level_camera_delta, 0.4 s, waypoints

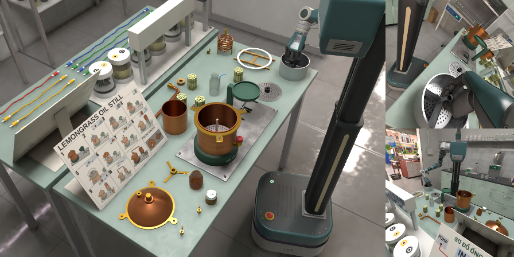R 493 1175 1562, 1 100 1, -55 1 -84, 11, tips 15 30 124, 23 55 125, 6 56 125, -10 40 59, -21 39 54. Base. Camera 1250, -1 73 69, 100 1 0

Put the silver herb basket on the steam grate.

R467448491500500500489t500509498i499497499m500496499r500501498l500502497 B500500500
